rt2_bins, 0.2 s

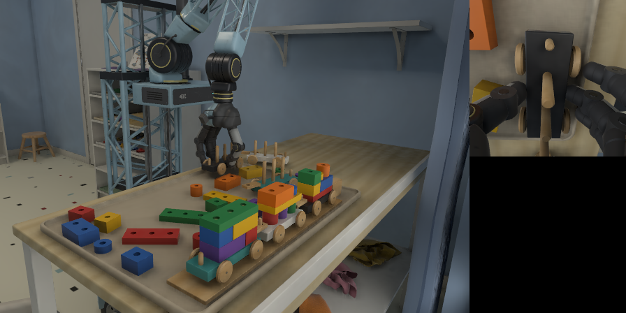R 453 -187 57, -1 0 -100, -100 6 1, 43, tips 0 -36 176, 30 48 178, 0 30 179, -30 48 178. Base. Camera 1096 -1063 357, -54 80 -26, 82 57 2

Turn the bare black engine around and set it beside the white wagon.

0 128 128 122 128 128 128 209 128 128 128 128 128 128 128 128 128 128 128 128 128 128 128
